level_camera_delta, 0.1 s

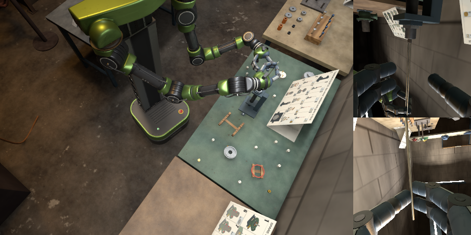R 463 854 641, 67 7 73, -74 -1 68, 0, tips 0 -8 144, 12 7 146, -12 6 146. L 484 1027 757, -10 1 -100, 99 -3 -10, 40, tips 0 29 145, 12 -28 146, -12 -28 146. Base. Camera 2042, -2 92 40, 100 2 0

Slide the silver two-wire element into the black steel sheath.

R501497499500500500500t500507496i500494497m500494497 L500500500500500500501t500500500i500500500m500499500 B500500500
